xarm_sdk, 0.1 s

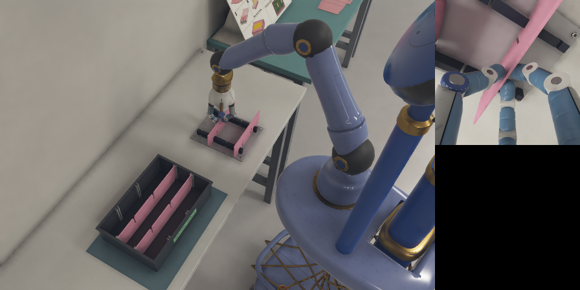R 518 39 72, 1 0 -100, 97 24 1, 8, tips 0 -12 147, 10 6 147, -11 6 147. Camera -152 764 1197, 42 -44 -79, -72 -69 0
arm.set_servo_cartesian([517.5, 39.0, 72.1, 179.5, 0.0, 103.6])
arm.set_gripper_position(49)
arm.move_thumb(0.0, -11.5, 146.6)
arm.move_index(10.1, 6.4, 146.9)
arm.move_middle(-11.0, 6.4, 146.8)

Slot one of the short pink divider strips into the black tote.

arm.set_servo_cartesian([517.6, 39.0, 73.0, 179.5, 0.0, 103.6])
arm.set_gripper_position(0)
arm.move_thumb(0.0, -9.5, 146.6)
arm.move_index(6.5, 3.9, 146.8)
arm.move_middle(-6.0, 3.4, 146.8)
